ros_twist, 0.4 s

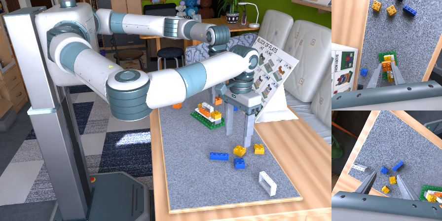R 614 -466 123, 0 0 -100, -40 92 0, 75. L 615 -184 126, 0 1 -100, -93 -37 0, 30. Base. Camera 359 -1202 630, 4 88 -47, 100 -8 -6

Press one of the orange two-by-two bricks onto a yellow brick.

right_twist: {linear: {x: 0.000, y: 0.000, z: 0.000}, angular: {x: 0.00, y: 0.00, z: 0.00}}
right_gripper: {position: 0.075}
left_twist: {linear: {x: -0.001, y: -0.007, z: -0.027}, angular: {x: 0.00, y: 0.01, z: 0.02}}
left_gripper: {position: 0.001}
cmd_vel: {linear: {x: 0.000, y: 0.000}, angular: {z: 0.000}}
